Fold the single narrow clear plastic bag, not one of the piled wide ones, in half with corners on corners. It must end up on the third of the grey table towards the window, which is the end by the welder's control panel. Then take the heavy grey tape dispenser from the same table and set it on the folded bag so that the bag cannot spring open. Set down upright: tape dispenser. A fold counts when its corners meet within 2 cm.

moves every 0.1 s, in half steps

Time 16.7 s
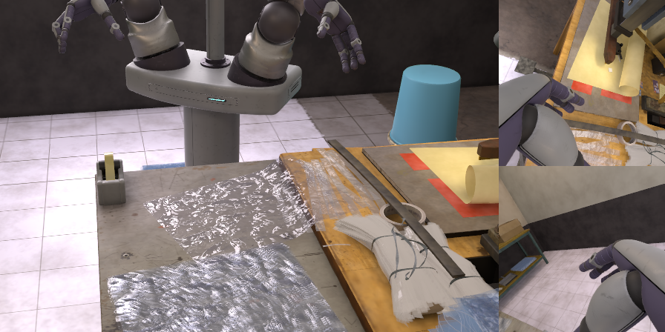C528 R410632646528555421407497464106t516488636i528615637m506616638r482616634 L549630635500546411429438468105t517512636i528385637m506384638r482384634

hold
hold
Rr501490502
Rr504459498
Rr506432479
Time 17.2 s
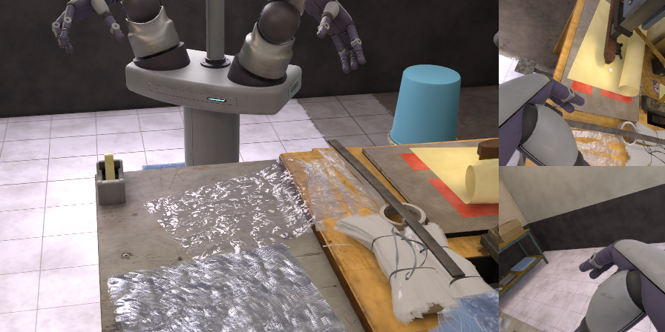C528 R410632646528555421407497464106t516488636i528615637m505616638r485587635 L549630635500546411429438468105t517512636i528385637m505384638r482384634

Rr505434459
Rr503461465
Rr501484475
Rr500495488
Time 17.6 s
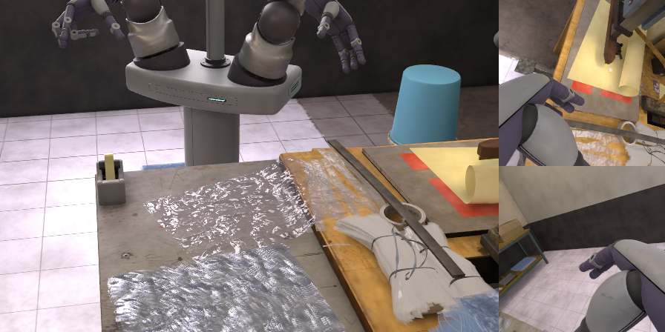C528 R410632646528555421407497464106t517488636i528615637m506616638r489532593 L549630635500546411429438468105t517512636i528385637m505384638r482384634

Rr500497493
R506504499502500496500t500506501i499494501m500494500r500499497 L497504492502504498500
R518510496503500490500t500511501i499489501m500488500 L492508481503508494500
R537522492508500479500t500512501i499488500m500488500 L484518459507518487500
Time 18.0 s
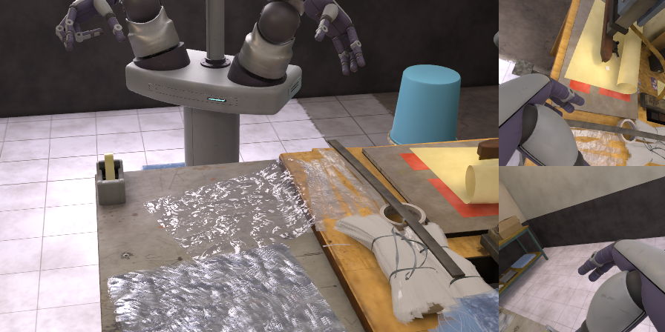C528 R413633646531555422407503465094t517496637i528606639m505607638r489531588 L548632633498547412425441470105t517512636i528385637m505384638r482384634

R555534490513500469500t500512500i499490499m500488500 L474528438512528481500
R571544489516502460500t500511500i499490500m500488500 L466538421514536476500
R577550488519502454500t500503500i500499500m500498500 L463542415513538475500
R579550490519504452500t500515500i499492500m500492499r500499496 L463544413513540473500
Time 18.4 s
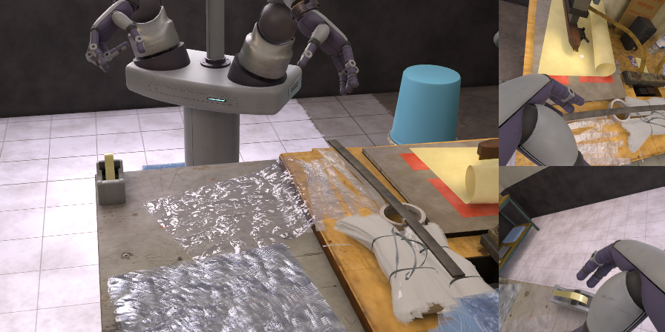C528 R429643643546552428412536469074t517507637i527597638m506597638r489531588 L540640616485558420410458487105t517512636i528385637m505384638r482384634

R579552490519506450500t500504500i500496500m500497500r500499500 L461546412513542471500
R582552492521504450500t500510499i500494500m500493499r500500499 L463548411511544471500
R580554494521504452500t500496500i500500499m500500501r500501502 L461550412511544471500
R580554496518500456500t500496500i500501500m500501500 L463550417509544469500
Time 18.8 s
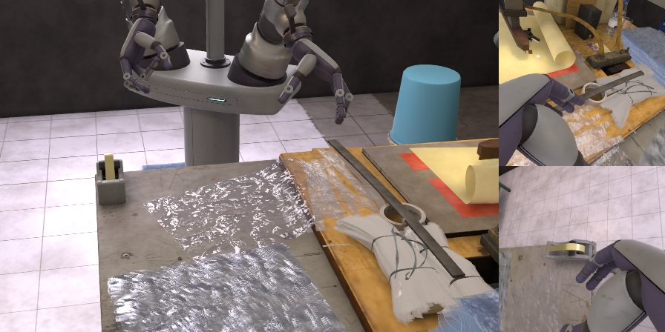C528 R447654642560543432430569481062t517513637i526592638m506592638r489531588 L531651597475569433403480515105t517512636i528385637m505384638r482384634

R580556496516494460500i500501500 L466552419507544467500
R580558498516490464500 L466554421507546467500
R580560500515486466500 L466554425507546467500
R581562502513484467500 L469554431507544465500
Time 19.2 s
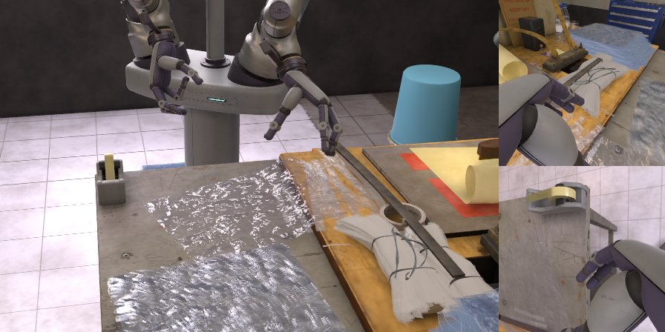C528 R466666642575531442452587486066t517510637i526593638m505593638r489531588 L523664581473580446412502547105t517512636i528385637m505384638r482384634

R579562504513484469500 L472554439505542465500
R577564508515486466500 L474556444505544465500
R577564510518492462500 L477556448505544465500
R572560513522500460500 L479558454505540467500
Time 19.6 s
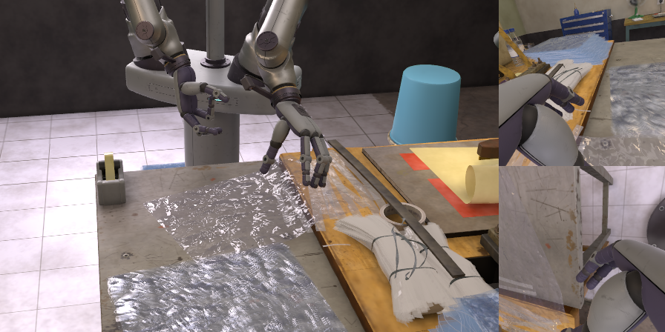C528 R484679643585516450478597494066t517510637i526593638m506593638r489531588 L518676569480588458434520573105t517512636i528385637m506384638r482384634

R566556515526508459500 L482562460505534471500
R560552518528516459500 L485562467504524479500
R556550520530520461500 L490560477501514488500
R555548523531524465500 L495554488499506494500
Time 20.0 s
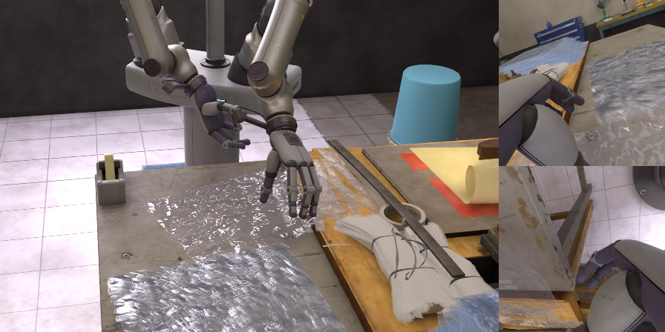C528 R497689647580503440508598516066t517510637i526593638m506593638r489531588 L515690563486592463450526583105t517512636i528385637m505384638r482384634

R555546525531526467500 L498544496500502498500
R553546527525522473500 L500532500
R551548529520514480500 L500524500
R543540526515506488500 L500524500
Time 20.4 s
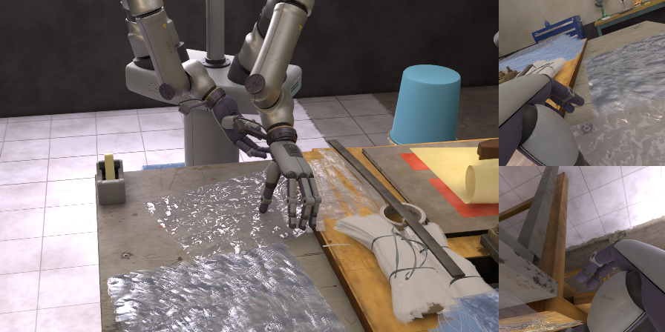C528 R508699652571501430529591530066t517510637i526593638m505593638r489531588 L516694563485592463450525583105t518513635i528385637m506384638r482384634

R530528517508502495500 L498526502
R515514509 L496526502
R506506503 Lt497499500
Lt497499500
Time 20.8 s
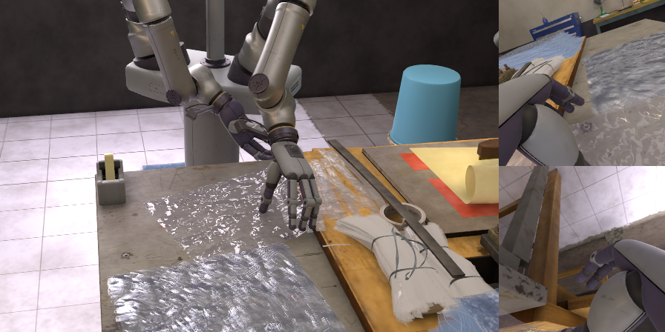C528 R511702654570502429530590532066t517510637i526593638m505593638r489531588 L516694563484592465450523584105t518513636i528385637m506384638r482384634

Lt497499500
Lt497499500
L496524504t496499500
L497520508
L498516518
